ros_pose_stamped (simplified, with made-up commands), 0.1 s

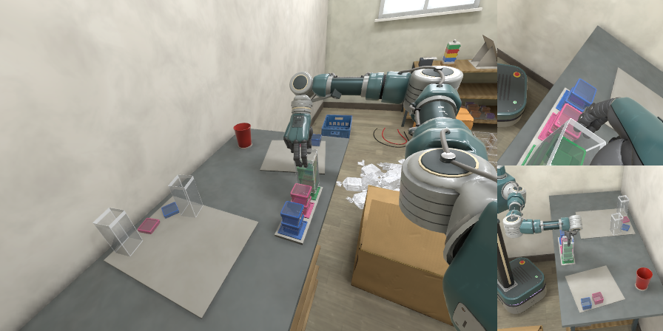R 140 -547 165, -13 1 -99, 55 83 -6, 57, tips 15 11 124, 24 83 125, 7 83 125, -10 43 56, -22 42 51. Base. Camera 339 59 577, -2 -83 -56, -99 11 -13
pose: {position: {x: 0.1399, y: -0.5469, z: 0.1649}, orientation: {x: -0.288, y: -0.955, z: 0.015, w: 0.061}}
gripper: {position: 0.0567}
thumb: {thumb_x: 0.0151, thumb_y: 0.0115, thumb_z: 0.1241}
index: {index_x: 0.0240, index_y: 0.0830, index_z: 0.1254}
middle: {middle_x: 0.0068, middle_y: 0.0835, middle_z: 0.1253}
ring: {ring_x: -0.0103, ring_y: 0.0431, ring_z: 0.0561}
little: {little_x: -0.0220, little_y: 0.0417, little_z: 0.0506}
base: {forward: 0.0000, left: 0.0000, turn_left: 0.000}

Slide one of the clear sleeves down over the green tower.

pose: {position: {x: 0.1396, y: -0.5481, z: 0.1494}, orientation: {x: -0.288, y: -0.956, z: 0.010, w: 0.053}}
gripper: {position: 0.0419}
thumb: {thumb_x: 0.0162, thumb_y: 0.0297, thumb_z: 0.1221}
index: {index_x: 0.0235, index_y: 0.0734, index_z: 0.1248}
middle: {middle_x: 0.0065, middle_y: 0.0754, middle_z: 0.1242}
ring: {ring_x: -0.0107, ring_y: 0.0426, ring_z: 0.0559}
little: {little_x: -0.0213, little_y: 0.0410, little_z: 0.0512}
